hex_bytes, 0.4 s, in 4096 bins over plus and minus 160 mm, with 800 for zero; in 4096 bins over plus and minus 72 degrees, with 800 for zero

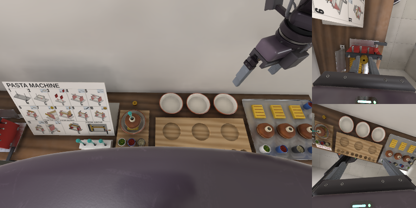R 278 333 259, 0 100 0, 94 0 34, 110. L -726 617 196, -1 100 0, -1 0 -100, 24. Base. Head 0 63. Camera 771, 0 89 45, 100 0 0

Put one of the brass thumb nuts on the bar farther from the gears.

7FF8088028008008000008007F0850800800800FFF800800800800800
